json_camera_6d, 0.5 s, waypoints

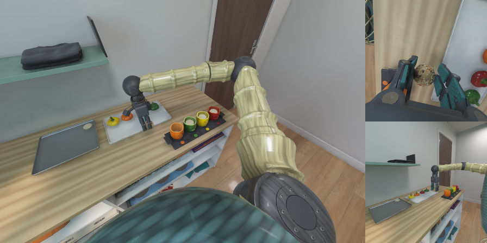R -206 12 677, -1 69 72, -48 -64 60, 50. Base. Head -29 45. Camera 1435, 0 -70 -71
{"arm": {"position": [-0.206, 0.012, 0.677], "rotation": [-0.878, 0.342, -0.336, -0.479, -0.637, 0.604], "gripper": 0.050}, "base": [0.000, 0.000, 0.000], "head": [-0.509, 0.793]}

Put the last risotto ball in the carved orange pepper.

{"arm": {"position": [-0.090, -0.002, 0.663], "rotation": [-0.878, 0.344, -0.333, -0.479, -0.628, 0.613], "gripper": 0.045}, "base": [0.000, 0.000, 0.000], "head": [-0.509, 0.793]}
